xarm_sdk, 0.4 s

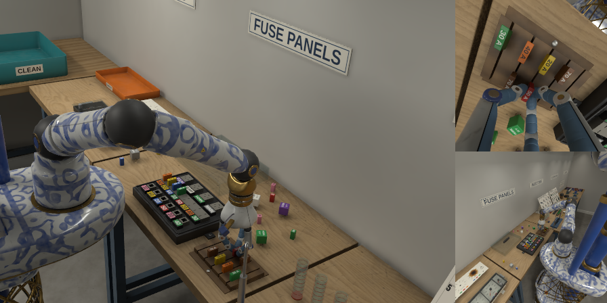R 400 -304 38, 0 0 -100, 0 100 0, 4, tips 0 -15 146, 4 4 145, -7 5 144. Base. Camera -241 -1103 874, 52 71 -48, 82 -56 7
arm.set_servo_cartesian([400.3, -304.3, 37.6, -179.9, 0.2, 180.0])
arm.set_gripper_position(22)
arm.move_thumb(0.0, -14.8, 145.8)
arm.move_index(4.0, 4.4, 144.7)
arm.move_middle(-7.2, 4.8, 143.7)
base.move(0.0, 0.0, 0.0)

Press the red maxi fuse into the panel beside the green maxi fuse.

arm.set_servo_cartesian([400.8, -301.4, 58.4, -179.9, 0.2, 180.0])
arm.set_gripper_position(293)
arm.move_thumb(0.0, 23.2, 115.3)
arm.move_index(-32.9, -19.6, 95.7)
arm.move_middle(31.0, -17.9, 99.0)
base.move(0.0, -0.1, 0.0)
